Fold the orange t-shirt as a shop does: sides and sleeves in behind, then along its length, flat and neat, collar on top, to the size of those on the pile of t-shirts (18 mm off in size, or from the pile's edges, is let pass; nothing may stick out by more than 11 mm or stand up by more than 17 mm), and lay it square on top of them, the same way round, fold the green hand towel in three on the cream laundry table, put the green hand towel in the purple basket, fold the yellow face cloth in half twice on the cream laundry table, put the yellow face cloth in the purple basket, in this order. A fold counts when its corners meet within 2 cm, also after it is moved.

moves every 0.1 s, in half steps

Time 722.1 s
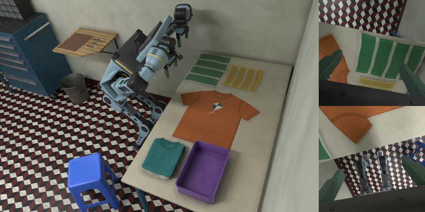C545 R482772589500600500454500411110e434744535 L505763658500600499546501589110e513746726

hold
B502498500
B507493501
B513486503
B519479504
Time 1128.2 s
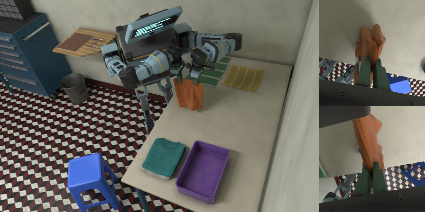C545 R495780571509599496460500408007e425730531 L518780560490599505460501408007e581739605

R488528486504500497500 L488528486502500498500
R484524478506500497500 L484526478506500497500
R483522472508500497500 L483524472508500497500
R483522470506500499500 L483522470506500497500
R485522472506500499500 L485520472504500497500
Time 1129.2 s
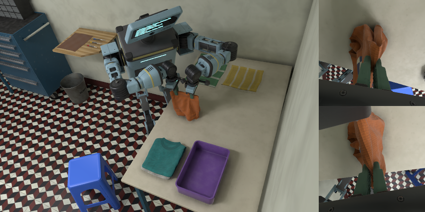C545 R488794558514599505460510409007e409742523 L511794546495599513460510409007e571745589

R488524474504500499500 L488524474504500499500
R488524474504500499500 L488524474
R488524474504500497500 L488524474504500497500
R488524474504500497500 L488524474504500497500
R488524474504500499500 L488524474504500497500
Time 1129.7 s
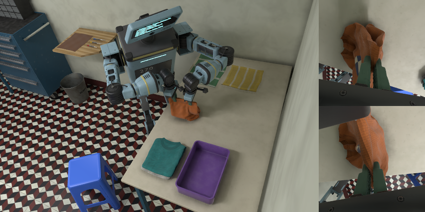C545 R484800550515598508460514409007e402748521 L507800539496598517460514409007e565748582

R490526473504500499500 L490526473
R490526475504500497500 L490526475504500499500
R488524476504500497500 L488526476
R488524474504500497500 L488524474504500497500
R490524473504500497500 L488524474
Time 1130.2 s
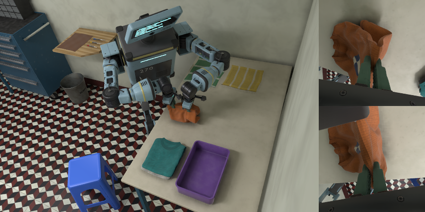C545 R481807543517598512460518410007e396753520 L504807531497598521460518410007e558751576

R488526476504500499500 L488526474504500497500
R488526476504500499500 L488526476
R490526475504500497500 L488526476504500497500
R490526473504500497500 L490526475504500497500
R488526474504500497500 L488526474504498499500
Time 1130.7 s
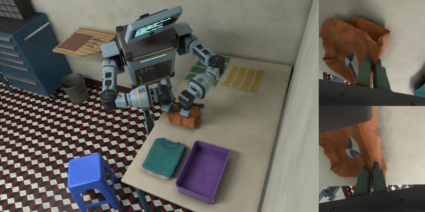C545 R478814536518597515461522411007e391758520 L501814525500597524461522411007e549755571

R488526476504500497500 L488526474504500499500
R488526474504500499500 L488526476504500497500
R488524474504500499500 L488526474
R488524474504500497500 L488524474502500500500
R490524473 L488524474502500500500
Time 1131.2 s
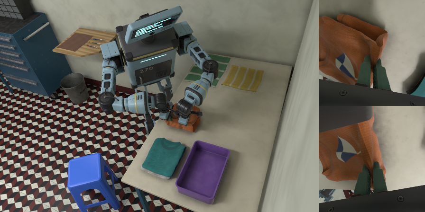C545 R475822529520596519462525411007e386762521 L498821517500596527461525411007e539758566

R490524473502500500500 L488524474502500500500
R488524474502500500500 L487524472502500500500
R488524474 L487524472502500498500
R487522472502500500500 L487524472
R487522472 L487522472
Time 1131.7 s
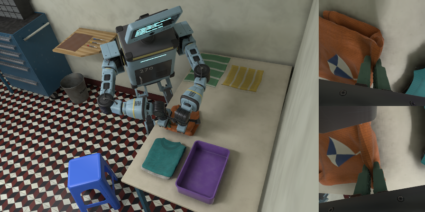C545 R472828521520596521462527412007e384765522 L495828510501596529461527412007e526762562

R487520472 L488520474500500500500
R488516476500502498500 L488518476
R491512481 L489512480
R494508487500500500500 L491508485
R499504492
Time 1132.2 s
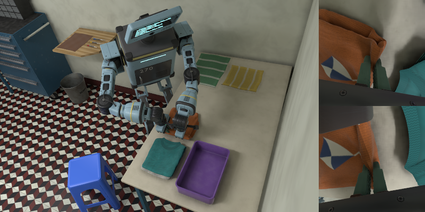C545 R469832515521596521461528412007e383767522 L492832504501596529461528412007e511764560

hold
hold
hold
hold
hold
R500500500500500500507 L500502498500500500507
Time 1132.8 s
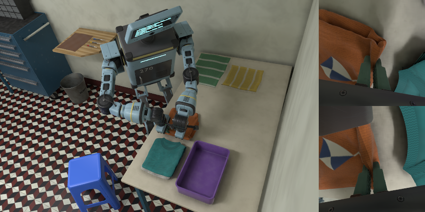C545 R469832515520596521461527412007e383767522 L492832503502596529461527412011e511764560

R498500498500500500515 L500500498500500500515
R497498496 L498498498
R497492496 L497492496
R497484494498500500500 L497484492
R496476490496500503500 L496476490496500503500
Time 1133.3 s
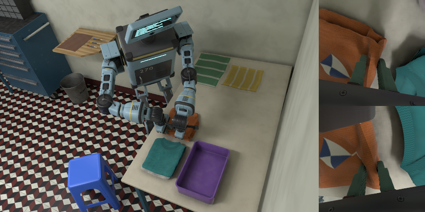C545 R468830514520596520461526412022e383766522 L491830502501596529461527412022e508763560

R496466488494500503500 L494466491494500503500
R496460490492500503503e497468492 L498460490492500503503
R496466499493500505500 L501466496492500503500
R495474509495500505500 L507474505492500501500
R497470521495500507500 L512470512490500500500
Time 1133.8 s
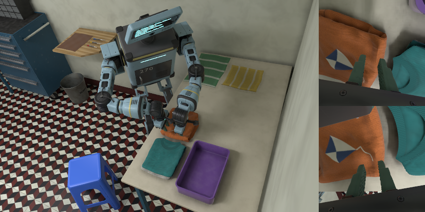C545 R467821514516598514460520410025e382760521 L492821501500598521461520410025e519758560

R497466529491498510504 L519466519488500500503
R500466535489498510500 L524466524486500500500
R501470540490500512500 L527470530486502500500
R502474546493500509500 L530474536490502502500
R504478550495500507503 L533478539492500501504e567480527
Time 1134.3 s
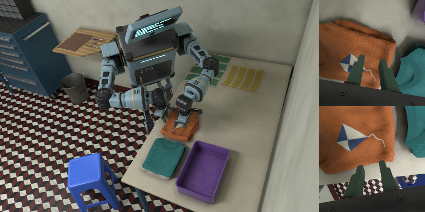C545 R467813524508600506460509409032e385753520 L499813509499600510460509409032e541753566

R507484554497500507500 L533482543494500499500
R507486556497498505500 L536484545494500499500
R510486559497498505500 L538488546494500501500
R510488559497500507503 L538488546494500501503
R510492561497500507500 L538490546496500499500
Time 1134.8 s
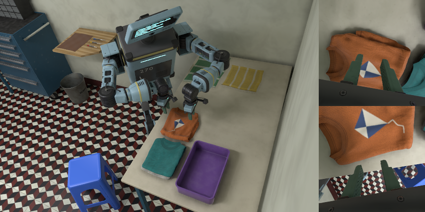C545 R469809540502600502460503408035e392750520 L509809522500600503460502408035e558749576

R510494559497500505500 L538494546496500499500
R511496557496500503500 L536496547496500501500
R512498559498500502504e539490506 L536498547496500501503
R512500559 L536500547
R514500559 L536502547
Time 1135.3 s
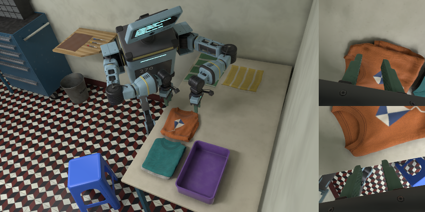C545 R472808556500600500460500408039e402748521 L518808535500600499460499408038e571749589

R513502553500500500500 L531502542
R512500547 L528500536
R508500537 L521500529
R507500527 L516500522502500500503
L508500511
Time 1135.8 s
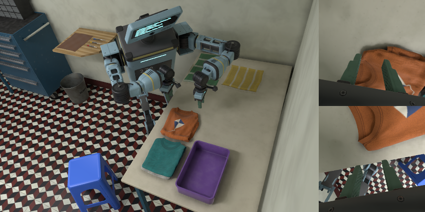C545 R475808567500600500460500408039e410748523 L524808543500600500460500408041e578749598

R501500504
hold
hold
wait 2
R506502487 L493502493500500500496
R512506474500500500493 L483504485500500500491
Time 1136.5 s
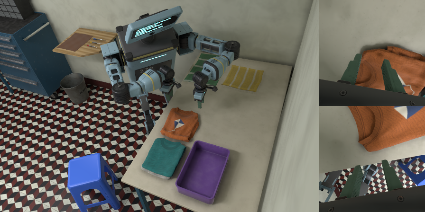C545 R476808565500600500460500408039e410749523 L523809543500600500460500408033e577749598

R516510461500500498500 L474508476500500502500
R521512454497500496491 L467512473501500504493
R524518449 L463518472
R524522447500500498493 L463522470500500502492e470506462
R522526450499500496500 L467526471503500504500
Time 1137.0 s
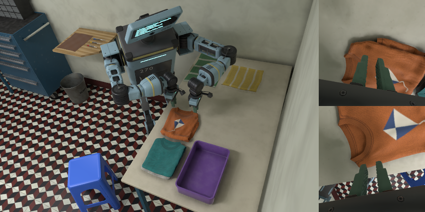C545 R482813552502600499460500408018e409751523 L514813535497600501460500408017e571751589

R521530456497500496493 L471528472501500504493
R517532467497500496500 L476532480501500504500
R514534473497500496496 L481534485501500504497
R509536480499500496500 L486536490
R506536487499500496500 L491538493500500502500
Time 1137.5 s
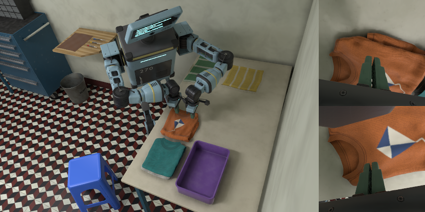C545 R485823545506600498460500408003e409756523 L509822530495600502460500408004e565756583

R503542493 L495542497
R502548500 L500544498500500502500
R502546502 L500546500
R500542500 L498542500
R500532500 L500534500
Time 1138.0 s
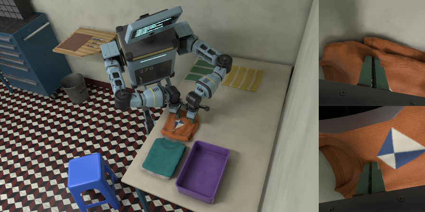C545 R486834544506600498460500408003e409763524 L509834530493600503460500408004e564763583

R500524500 L500524500
R500512500 L500512500
hold
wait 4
R500504500 L500504500
R500508500 L500506500
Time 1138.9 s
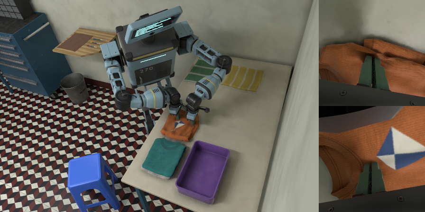C545 R486837544506600498460500408003e409764525 L509836530493600503460500408004e563764583

L500506500
hold
R500504500
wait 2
R504504497500502500500 L503502495500502500500
R505504495500504500500 L505502491500504500500
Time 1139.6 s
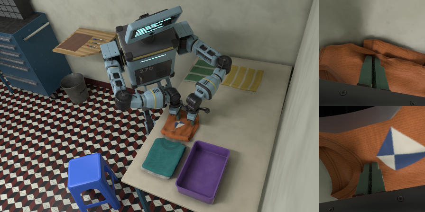C545 R486837544506600497459500409003e409765525 L509837529493600503459500409004e563765583

R509504494500504500500 L506502487500504500500
R509504492500506500500 L508502487500504500500
R511504490500506500500 L508502487500506500500
R511504490500506500500 L508502485500506500500
R509504492500506500500 L506502485500506500500
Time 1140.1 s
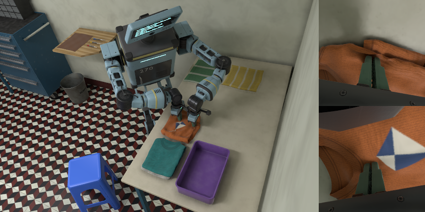C545 R489837542506600497454500411003e411765525 L511837526493600503454500411004e562765582

R509504492500506500500 L506502487500506500500
R509504492 L506502489
R509504492500504500500 L508502489500504498500
R507504495500504500500 L506502489
R505504495 L505502491500502500500
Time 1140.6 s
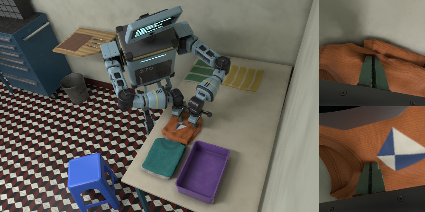C545 R491837540506600497451500413003e413765526 L512837523494600504451500413004e560764581

R504504497500502500500
hold
hold
R501504504 L503502504
R503504508 L505502507
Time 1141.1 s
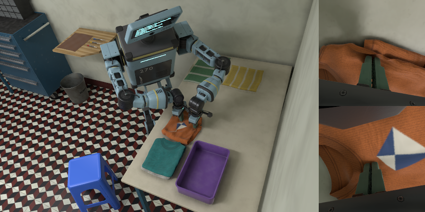C545 R491837541507600497450500413003e413765526 L512837523494600504451500413004e561764581

R508504513 L510502513
R511504518 L511502518e516492512
R512504522 L512502522
R512504524 L514502522
R512504524 L514502522
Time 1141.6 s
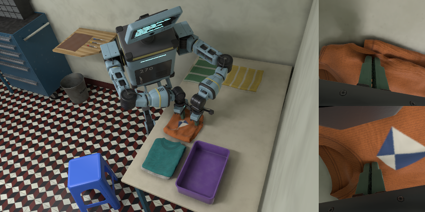C545 R494837546507600497451500413003e417766527 L515837529494600503451500413004e565763584

R512504524 L512502522
R512504524500500502500 L512502522
R512504524 L514502522
R512504524 L512502522
R509506521 L511502518
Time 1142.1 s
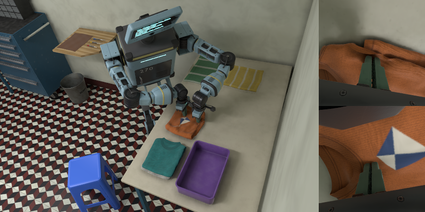C545 R497837552506600496450500413003e421766529 L518837535494600503451500413004e569763589

R507504515 L509502515
R506504511 L506502511
L503502506
hold
hold
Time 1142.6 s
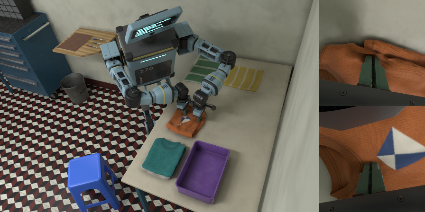C545 R498837554506600496450500413003e423767530 L519837537494600504451500413004e571763591

R500492502 L502488500
R500476502 L502474500
R500460502 L500458498
R500450500500502500507 L498450500500502500506
R498452502500508500500 L500454498500502502500
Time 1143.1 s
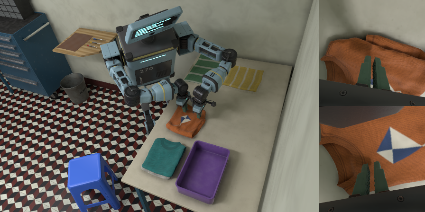C545 R498828554506600496449500414010e423762529 L520827536493600503450500413009e572759592

R500462502502516502508 L499464496503502504512
R501470508502524502500 L502472489505504505500
R504472513502528502509 L501474484505506505509
R505474519502530502500 L504478477505504507500
R506478521502532502509 L506480473503504508509
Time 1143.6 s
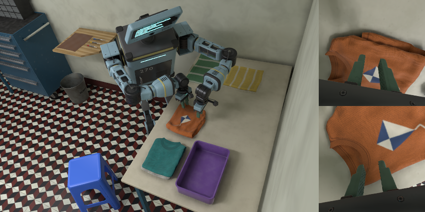C545 R499820557504600497430501429034e425759530 L520820532488599508447500415034e571756590

R506480525502530502500 L507482468503504508500
R507482527502530502509 L507486468505504505509
R507484527502530502500 L507488466505504505500
R508488527502530502509 L507488466503506508509e483492481
R508490525502532502500 L507490470503506508500
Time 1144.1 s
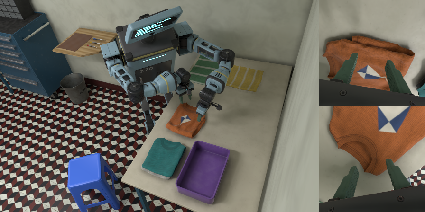C545 R501815565501600499412501452054e429757532 L523816523482598512443500418054e567755585

R508492523502532502508 L506494475503504508508
R507496517502530502500 L503498481505502505500
R507498515502530502507 L502498486503502506504
R506500513500530502500 L502500488503502504500
R506500511500530500506 L505500491503502504505
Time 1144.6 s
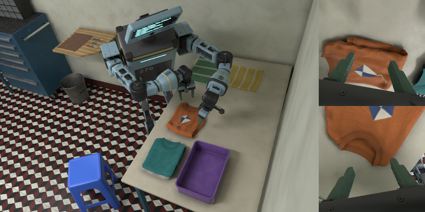C545 R503814569500600500402500480075e433758534 L523816519478596516441500419071e564756582

R508502509500530500500 L503500491503500504500
R508502509500530500507 L503500491503500504505
R508502509500530500500 L503502491503500504500
R508500509500530500506 L503502491503500504504
R509500507500530500500 L503502491
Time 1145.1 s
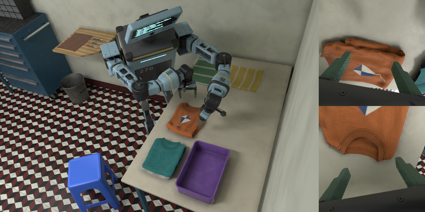C545 R505815572500600500400500509088e435759536 L524816517474595519441500419080e561756580

R509502507500530498506 L503502493502500502505
R509504505500532498500 L501502494503500504500
R509504505500532500507 L501504494503500504505
R509504503500530500500 L501506496503500504500
R509506503500528500505 L502506498503500504503
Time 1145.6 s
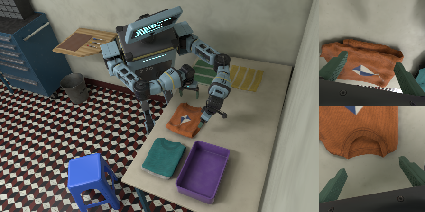C545 R507816573500600500407500537106e437760538 L525817515472594521441500419093e559757578

R509506503500528500500 L500506498503500504500
R508506501500526500500 L500506498
R506504499500518500500 L500504500500500502500
R504504499500512500500 L500504500
R502502500500508500500
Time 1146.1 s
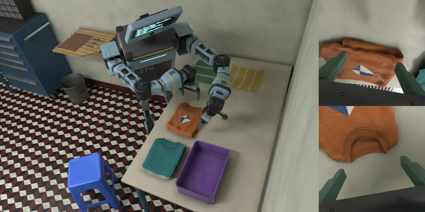C545 R509817573500600500416500554106e439761539 L525818515470593522441500419093e558758577

L500500500500500500503
hold
hold
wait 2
R501506494500498500500 L500506502500498498500
R500514490500498500503 L499512506497498494495
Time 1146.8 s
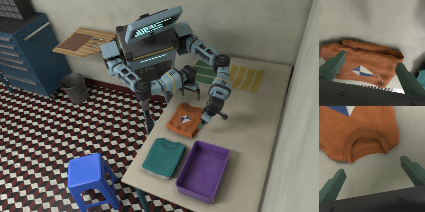C545 R509818572500600500416500554106e438762539 L525819515471593521442500419096e559759578

R502522486500496500500 L500518510492496489500
R503526483 L500524514490496487496
R501532482500496500500 L498530514490494486500
R501536484500494500500 L498534514489494484497
R502538488500494500500 L496534513489494484500
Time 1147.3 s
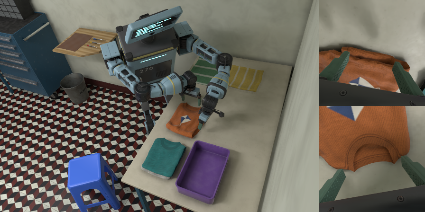C545 R509826568500600500413500550109e437765539 L524826519483598511446500416084e563759582

R501538494500494500500 L498536512489494484500
R500538498 L496536513489496484500
R500538498 L496536511491498485500
R500534500 L497534507494500491500
R500532502 L500532502497500494500
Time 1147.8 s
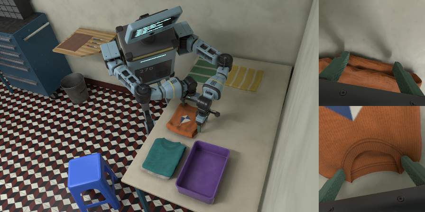C545 R509836567500600500412500548109e437770541 L523836522495600503448500415084e565762584

R500526500 L500524500
R500518500 L500516500
L500508500
R500506500 L500504500500500500497
L500504500500500500508
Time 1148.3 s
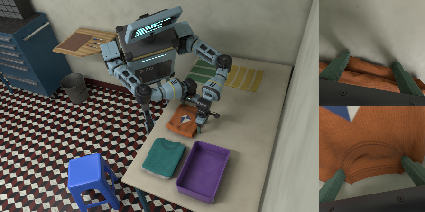C545 R510839567500600500412500548109e437772541 L523839522496600503448501415081e564764583

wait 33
L500504500
R499506496 L500506500
R501506492500502500500
R500506488500504500500
R500506486
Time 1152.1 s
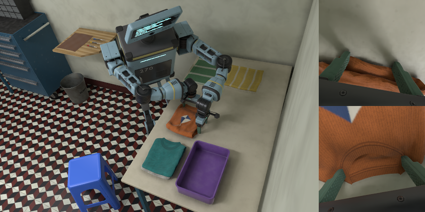C545 R510839566500600500413500549109e437771541 L523839522496600503448501415082e564764583

R501506484500504500500
R501506484
R499506484498504500500
R499506484498504500500
R500506486500504500500
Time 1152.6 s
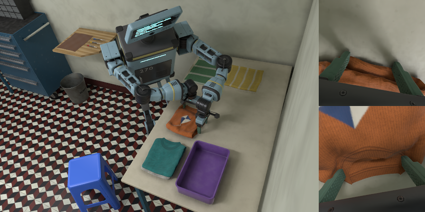C545 R510839563500600500414500552109e437771541 L523839522496600503448501415082e564764583

R500506486
R500506490
hold
hold
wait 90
R499494496
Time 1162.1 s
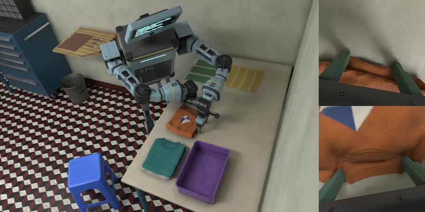C545 R510839562500600500415500552109e436771540 L523839522496600503448501415082e564764583

R500480498
R500464500
R500450500500500500495
R493446495500490500500
R485450492500478500492
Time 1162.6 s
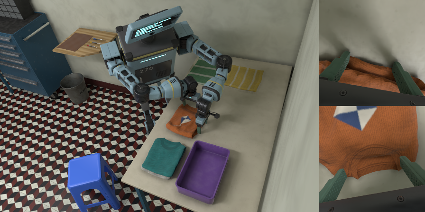C545 R509828561500600500413500550104e435766538 L523839522496600503448501415082e564764583

R473456486500472500500
R465458481500470500493
R460468476500470500500
R461476474500470500495
R465486473498468502500
